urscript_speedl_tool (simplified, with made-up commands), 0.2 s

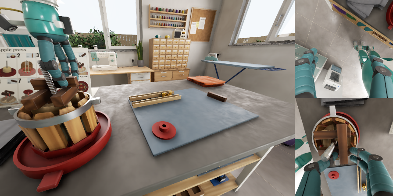R -214 67 257, -2 100 1, -29 -2 96, 28, tips 0 -23 146, 12 22 147, -12 22 147. L -402 -110 -232, 0 100 0, 74 0 67, 126, tips 0 75 145, 12 -74 147, -12 -74 147. Base. Head -42 26. Camera 1071, 0 44 90, 100 0 0

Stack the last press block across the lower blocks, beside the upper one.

right: speedl(in_tool([0.000, 0.000, -0.030, 0.00, 0.00, 0.00]), a=5)
right: rq_move(197)
right: set_thumb([0.000, 0.000, 0.000])
right: set_index([0.000, 0.000, 0.000])
right: set_middle([0.000, 0.000, 0.000])
left: speedl(in_tool([0.000, 0.000, 0.000, 0.00, 0.00, 0.00]), a=5)
left: rq_move(0)
left: set_thumb([0.000, 0.000, 0.000])
left: set_index([0.000, 0.000, 0.000])
left: set_middle([0.000, 0.000, 0.000])
set_base([0.000, 0.000, 0.00])
set_head([0.00, 0.00])
